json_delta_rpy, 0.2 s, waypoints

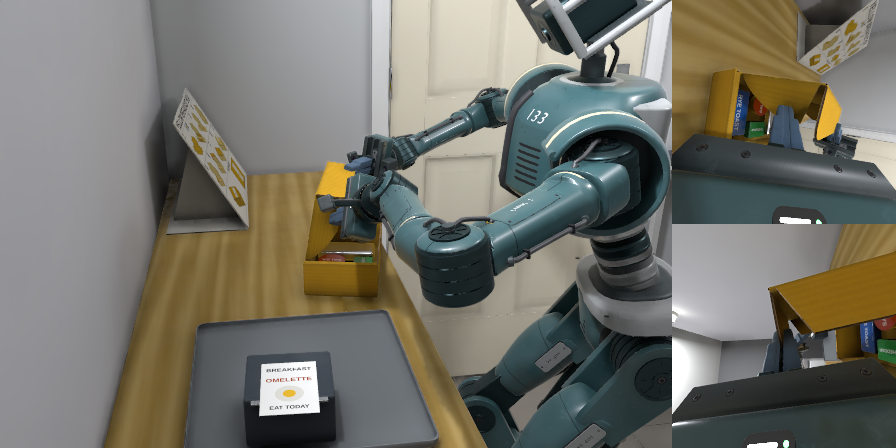R 449 -155 994, 47 88 7, 15 0 -99, 2. L 459 14 953, 53 -69 -50, -6 -61 79, 0. Base. Camera 317 1197 1425, 11 -92 -38, -99 -12 -1

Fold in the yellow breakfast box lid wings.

{"right": {"position": {"x": 1.9, "y": 0.4, "z": -12.6}, "rotation": {"roll": 0.1, "pitch": -16.1, "yaw": 0.5}, "grip": 0.00}, "left": {"position": {"x": -1.6, "y": 28.9, "z": -1.1}, "rotation": {"roll": -1.9, "pitch": 1.9, "yaw": -1.5}}, "base": {"forward": -0.1, "left": -0.2, "turn_left": 0.0}}
